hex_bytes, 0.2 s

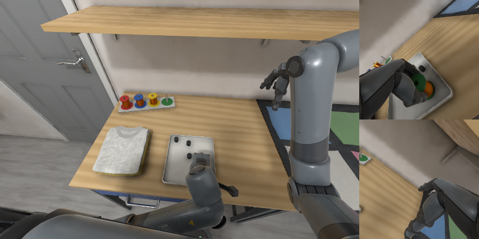R 325 308 384, 0 100 0, 15 0 99, 96, tips 17 -13 122, 29 106 123, 6 107 125, -18 107 121. L 91 552 205, 1 100 1, -15 1 -99, 34, tips 17 -22 123, 26 -74 125, 6 -72 124, -13 -41 58. Base. Head 9 49. Camera 1401, 0 75 66, 100 0 0

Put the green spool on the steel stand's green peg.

8008008008008008000008008008008008008008008008008008008008028047DF800800800CC980382F8148007EF7F78007EB809800800800800800800800800
